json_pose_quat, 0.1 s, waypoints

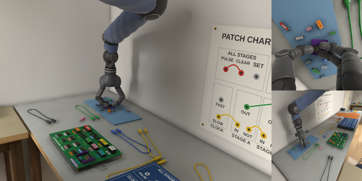R 887 -263 18, 0 0 -100, -31 95 0, 15, tips 0 -21 159, 15 17 160, -15 16 161. Camera -346 -635 507, 94 18 -30, 20 -98 4
{"arm": {"position": [0.887, -0.263, 0.018], "rotation": [0.002, -0.157, 0.988, 0.001], "gripper": 0.015, "thumb": [0.000, -0.021, 0.159], "index": [0.015, 0.017, 0.160], "middle": [-0.015, 0.016, 0.161]}}

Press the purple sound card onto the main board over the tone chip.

{"arm": {"position": [0.887, -0.263, 0.019], "rotation": [-0.001, -0.158, 0.987, 0.000], "gripper": 0.000, "thumb": [0.000, -0.017, 0.157], "index": [0.015, 0.013, 0.158], "middle": [-0.015, 0.013, 0.159]}}
